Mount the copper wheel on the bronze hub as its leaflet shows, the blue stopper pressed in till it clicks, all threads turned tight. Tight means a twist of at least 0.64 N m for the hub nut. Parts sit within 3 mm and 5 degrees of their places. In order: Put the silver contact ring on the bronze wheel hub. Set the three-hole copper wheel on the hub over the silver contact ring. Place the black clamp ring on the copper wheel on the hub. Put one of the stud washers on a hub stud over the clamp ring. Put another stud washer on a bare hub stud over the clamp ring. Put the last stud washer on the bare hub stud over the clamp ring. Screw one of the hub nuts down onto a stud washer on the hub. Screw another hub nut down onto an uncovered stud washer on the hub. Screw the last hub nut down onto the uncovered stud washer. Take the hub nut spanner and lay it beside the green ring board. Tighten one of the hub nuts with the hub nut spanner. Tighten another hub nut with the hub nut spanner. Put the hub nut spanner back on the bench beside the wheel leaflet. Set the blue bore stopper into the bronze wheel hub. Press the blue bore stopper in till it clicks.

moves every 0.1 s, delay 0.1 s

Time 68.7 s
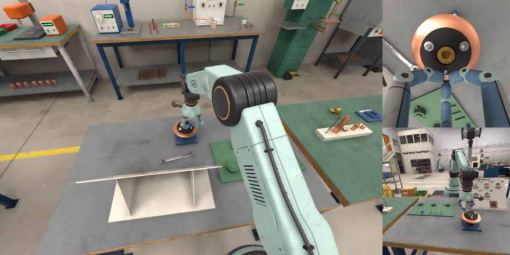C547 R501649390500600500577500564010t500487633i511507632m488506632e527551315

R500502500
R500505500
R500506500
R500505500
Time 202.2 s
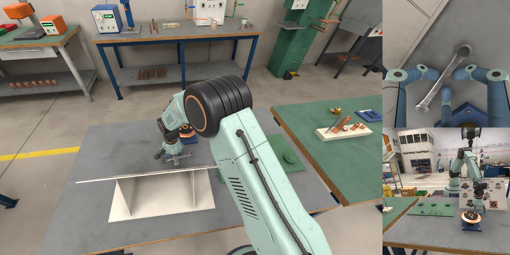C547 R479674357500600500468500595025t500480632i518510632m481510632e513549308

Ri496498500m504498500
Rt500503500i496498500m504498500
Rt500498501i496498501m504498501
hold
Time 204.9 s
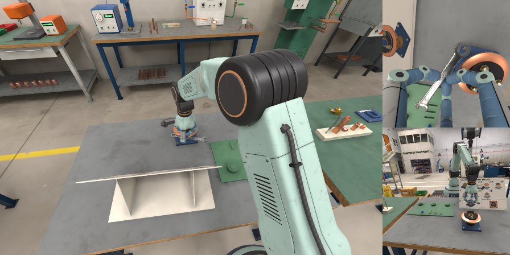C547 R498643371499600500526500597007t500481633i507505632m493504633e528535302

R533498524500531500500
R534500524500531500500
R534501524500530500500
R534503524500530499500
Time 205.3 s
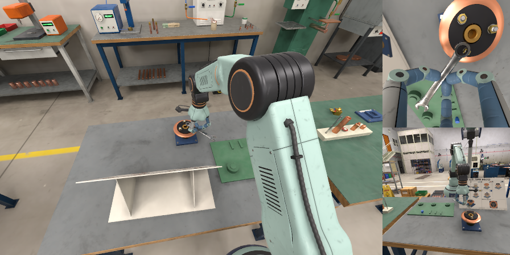C547 R512642381499600500567501574007t500481633i507505632m493504633e534539308

R533506523500530499500
R533513524501530500500
R532521522501529500500
R527531519500524500500
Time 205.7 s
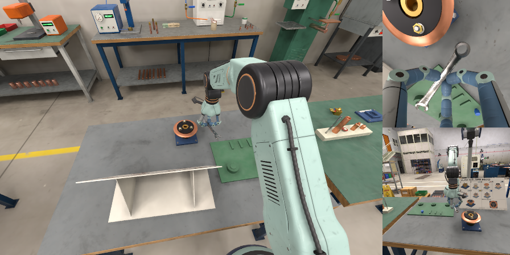C547 R527648392499600500593501537007t500481633i507505632m493504633e539546315

R520538515500519500500
R513539509501512499500
R507536505501506499500
R502528502
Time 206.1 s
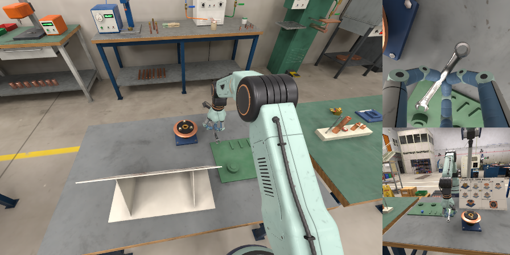C547 R533664396500600500598500518007t500481633i507505632m493504633e542557323

R500520500
R500515499500500500500
R500512500
R500507500
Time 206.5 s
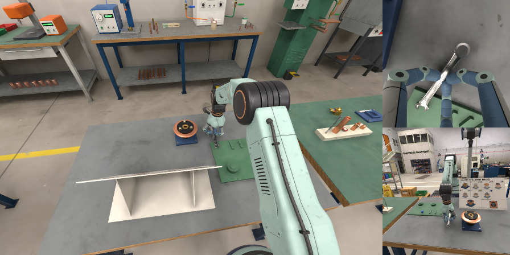C547 R533672396500600500599500517007t500481633i507505633m493504633e541561325

hold
hold
hold
Rt500502499i500499498m500499498
Rt500497500i508504500m492504500
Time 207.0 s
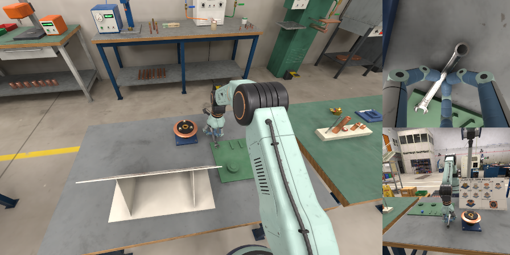C547 R533672396500600500598500517007t500481633i507505633m493504632e541561325

Rt500494501i514507500m486507500
Rt500494501i514507501m485508501
Rt500497500m491505501
Ri504502500
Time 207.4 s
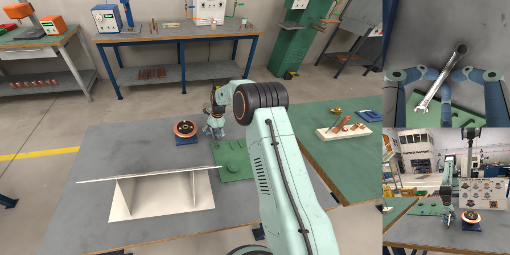C547 R533672396500600500598500517030t500476633i519511633m481511632e541561325

hold
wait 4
R500501500
R500505500
R500508500
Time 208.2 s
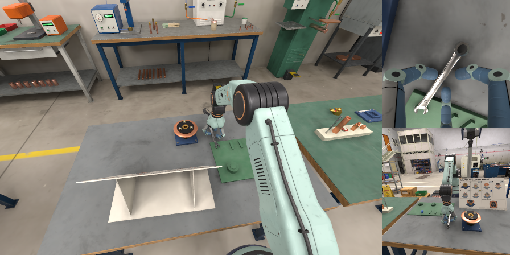C547 R533673396500600500598500517033t500476633i521512633m479512633e541562325

hold
R500502500
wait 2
R499500500500501500500t500499500
R498499501
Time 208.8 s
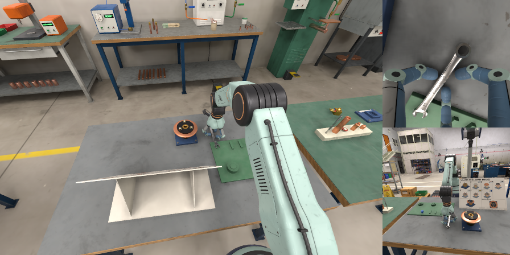C547 R533674396500600500599500517032t500476632i521512632m479512632e541562326

R499499501500501500500
hold
hold
Rt500505500i496498500m505497500
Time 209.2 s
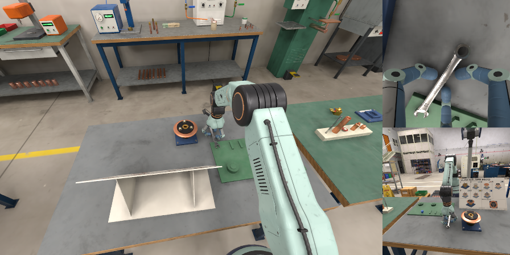C547 R533674397500600500599500516033t500475632i521512632m479512633e541562325

hold
Rt500505500i496498500
Rt500503500i496498500m505497500
Rt500503500i496498500m505497500
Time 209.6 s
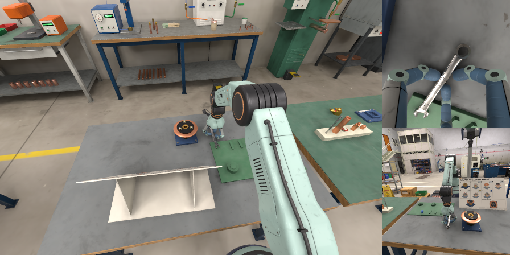C547 R533674397500600500599500516022t500481633i517510632m484509633e541562325

Rt500503500i496497500m505497500
Rt500499500i496497500m501500499
Ri496497500
Ri495497500
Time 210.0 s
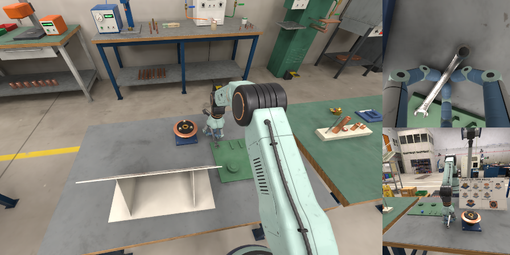C547 R533674397500600500599500516017t500480633i513508633m487508633e541562325

Ri495497500m499500500
Ri495497499
Rt500503499i498498498m502498499
Rt500505497i497497496m505497497
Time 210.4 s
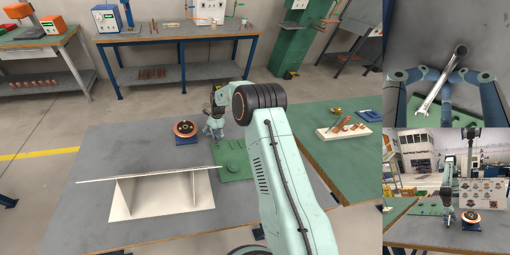C547 R533674397500600500599500516015t500480633i509506633m486508632e541562325

Rt500507496i496496495m506496496
Rt500506497
Ri497496497m503497498
Rt500506498m502497499
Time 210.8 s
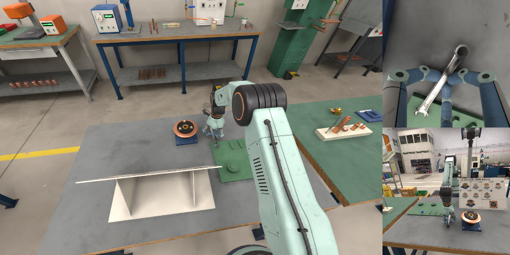C547 R533674397500600500599500516011t500481632i508506631m490506630e541562325

Ri497495498
hold
Rt500509495i491493493m507495495
Rt500514491i486490487m513492489
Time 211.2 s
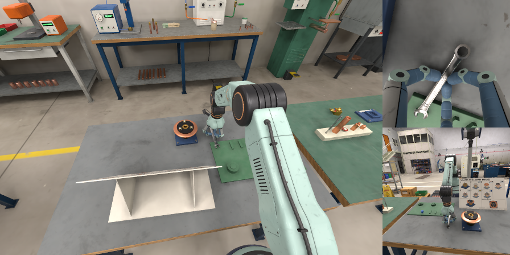C547 R533674397500600500599500516009t500482633i507506631m491506630e541562325

Rt500515490i485489485m514491487
Rt500516490i486489487m514490489
hold
hold
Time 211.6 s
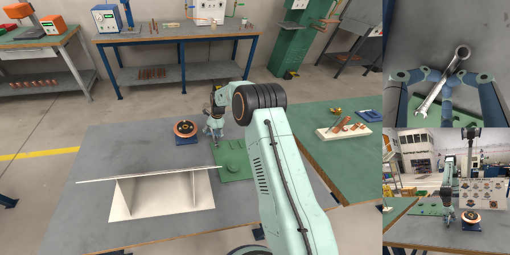C547 R533674397500600500599500516006t500483633i505506630m493506630e541562325

R496488500502497503500m513491488
R491477500504492506500
R482473499503483508500
R472474498502475509500
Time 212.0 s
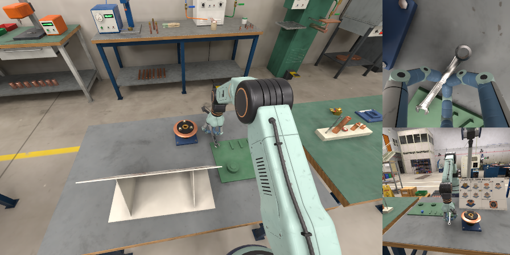C547 R528666397492600503595507529006t500483633i505506630m493506630e542556323

R467475497502471508500
R467475494503470508500
R468474491504470508500
R470474489504469507500
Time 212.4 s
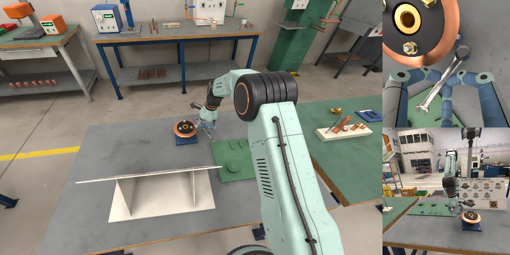C547 R513655394479598502572514568006t500483633i505506630m493506630e539551318

R472477488502469504500
R472480487500469501500
R474483486499470500500
R475486484499469500500
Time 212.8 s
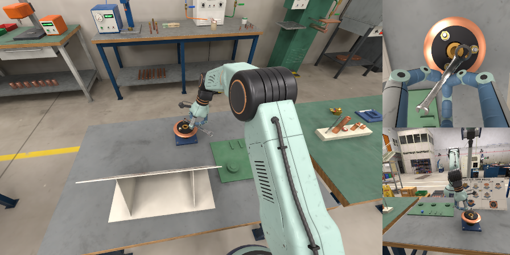C547 R501646388477597493532515593006t500483633i505506630m493506630e534548316

R478488484500469500500
R479490484500470500500
R481493484499470500500
R483496485499469500500
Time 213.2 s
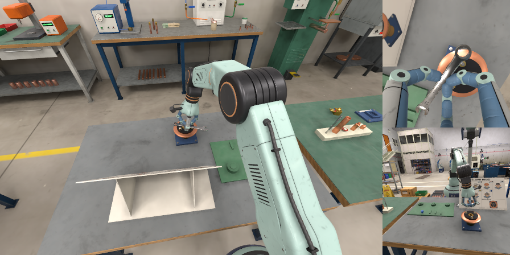C547 R492641380483597483487514598006t500483633i505506630m493506630e529548314

R484498486500469500500
R486499487500470500500
R489500489500470499500
R492501490500469499500
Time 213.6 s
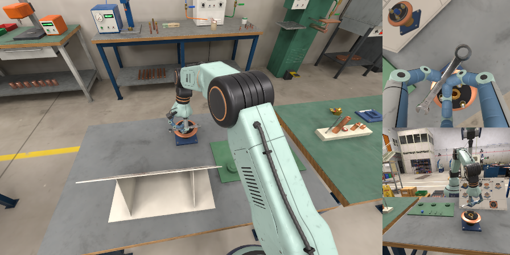C547 R487641375492597478444514581006t500483633i505506630m493506630e523550314

R494500491499469500500
R496499493499469500500
R499500496500470499500
R500500498500471499500
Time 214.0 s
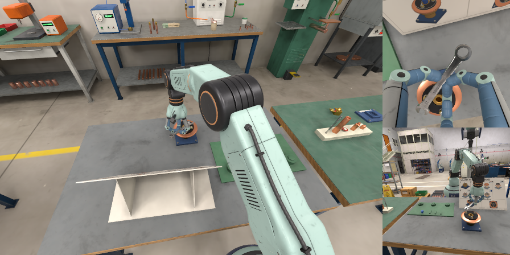C547 R485641371504597476413515547006t500483633i505506630m493506630e519551313

R501502500500473500500
R503506501500477500500
R503511501500484500500
R503514500500492500500
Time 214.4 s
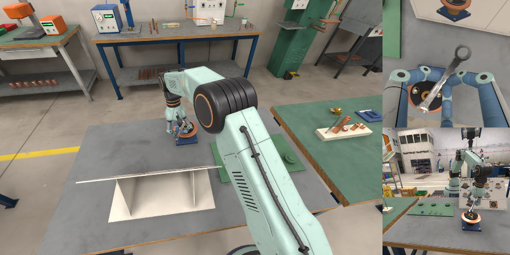C547 R486644372511597478402515515006t500483633i505506630m493506630e517553313

R501510500500497500500
hold
R500500500501500500500
hold
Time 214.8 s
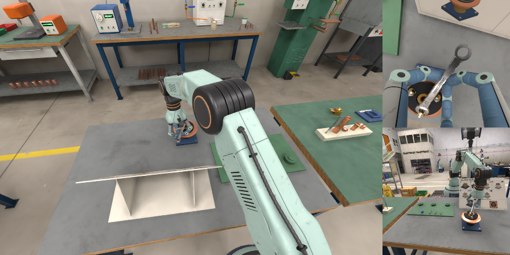C547 R487646372512597479402514512006t500483633i505506630m493506630e517554313

hold
R499502503500502500500
R498505506500503500500
R499505507
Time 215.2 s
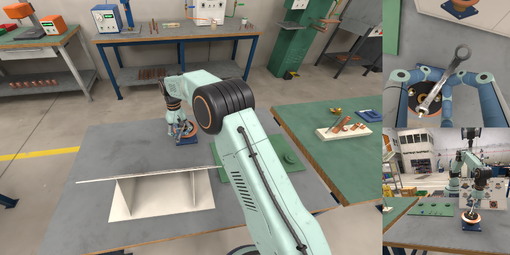C547 R486647373511597479402514515006t500483633i505506630m493506630e517555314

R499503507
R499501507501501499500
R499501505
R499500503
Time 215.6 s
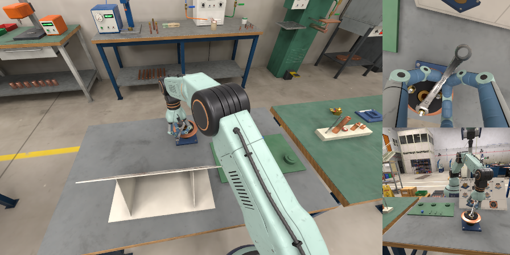C547 R486648376512597479402515516006t500483633i505506630m493506630e516558316

R500500501
hold
hold
R499500502
R499500503500501500500
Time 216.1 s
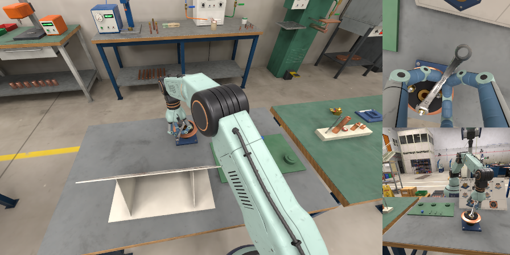C547 R486648376512597479402515516006t500483633i505506630m493506630e516559316

R498500502500503500500
R496500502500504500500
R493500503500508500500
R491500503500511501500
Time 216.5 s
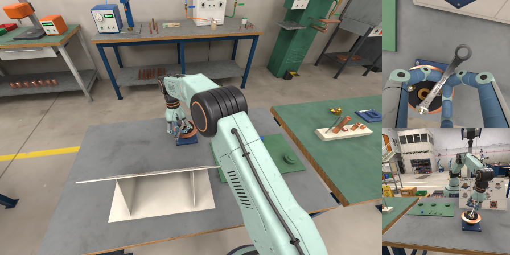C547 R484648377511597479403515521006t500483633i505506630m493506630e515561317

R490500504500512501500
R490500504500513500500
R489500505500513500500
R489500506500512500500
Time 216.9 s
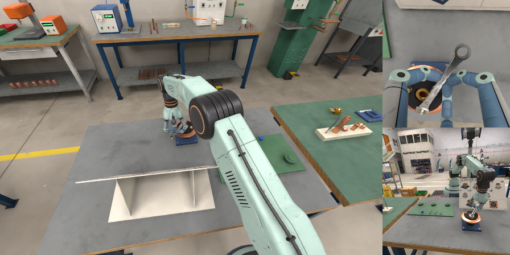C547 R480648379506597477409515539006t500483633i505505630m493506630e514566319

R490500506500511500500
R490499506501511501500
R491500506501510501500
R491500506500510500500
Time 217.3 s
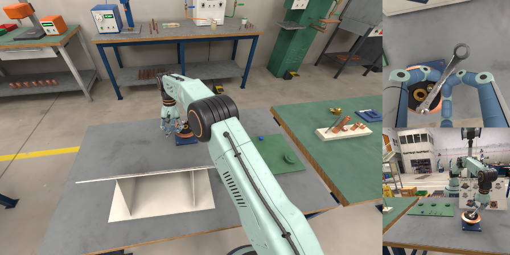C547 R477648381502597476417515554006t500482633i505505630m493505630e513569320

R492500506500509500500
R492500506500508500500
R493499506501507500500
R493499505501506501500t500518487
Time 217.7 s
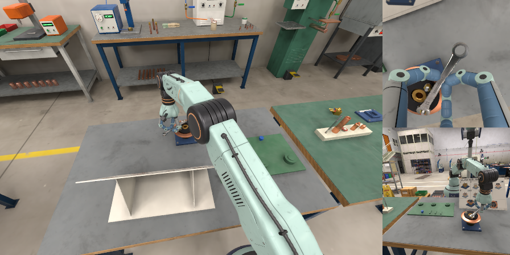C547 R474648383500597476424516564006t500481634i505504630m493504630e513573322

hold
R496500502500501500500
hold
hold
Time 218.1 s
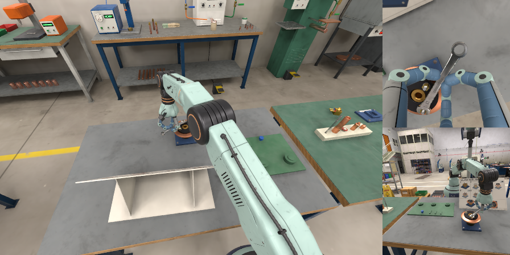C547 R474648384498597477427515567006t500481635i505503630m493504629e513574322

R498500501500498500500
R499500500500497500500
R500500499500496500500
R500500498500496500500
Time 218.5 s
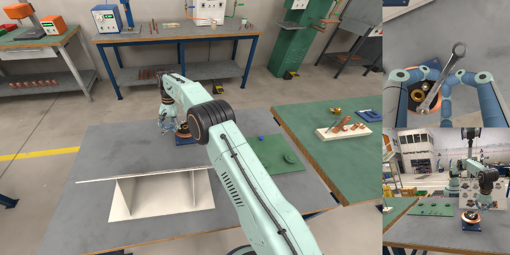C547 R474648383499597476425515565006t500481634i505504630m493504629e513573321

R501500498500496500500
R501499498500497500500
hold
R500500500500499499500
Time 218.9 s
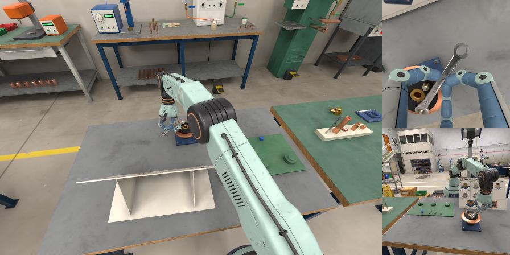C547 R475648382499597476422514561006t500482634i504505630m493505630e513572321

hold
hold
R497498494
R495496488500499501500
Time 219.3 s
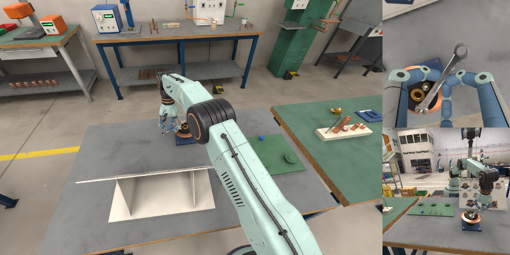C547 R475648382500597476422515561006t500482634i504505630m493505630e513571320

R497489484500496501500
R502483481500490501500t500516489
R509486472500482501500
R514493463499475500500
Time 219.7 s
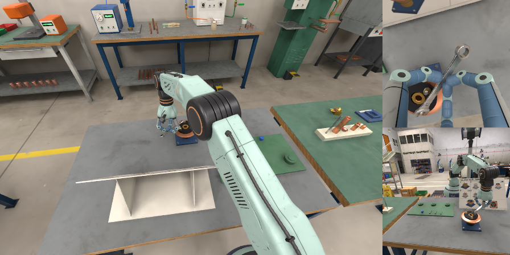C547 R475644375501597477416513552005t500485631i504506631m493507631e514557314

R515497461499473500500
R514502466500475500500
R511508478500482500500
R507513490499490500500
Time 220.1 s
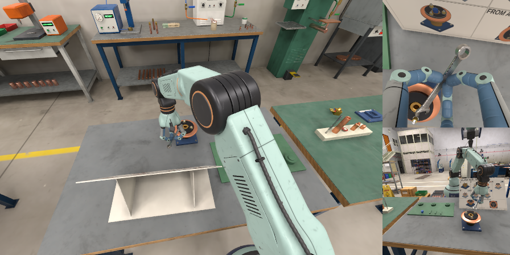C547 R481644360509597479402513517005t500485631i504506631m493507631e516545306

R503510497499495500500
hold
R500500500
hold
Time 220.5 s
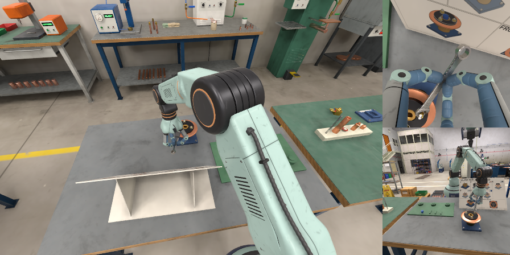C547 R482647358510597479401512511005t500485631i504506631m493507631e516545306

R500498500500501499500
R501491501501502499500
R504486503501505499500
R509489506502513498500
